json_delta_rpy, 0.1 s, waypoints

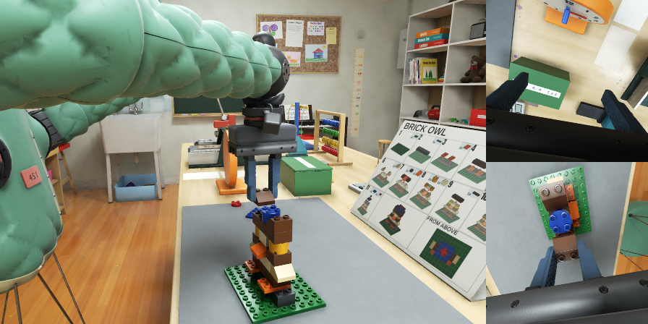R 622 -357 176, 0 0 -100, -100 -8 0, 30. L 824 251 295, 0 0 -100, 0 100 0, 110. Camera 446 -894 358, 25 94 -22, 97 -26 -1

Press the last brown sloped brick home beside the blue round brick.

{"right": {"position": {"x": 0.3, "y": -2.1, "z": -18.0}, "grip": 0.00}, "left": {"position": {"x": 0.2, "y": 0.3, "z": -0.3}, "rotation": {"roll": -0.1, "pitch": 0.0, "yaw": 0.0}}}
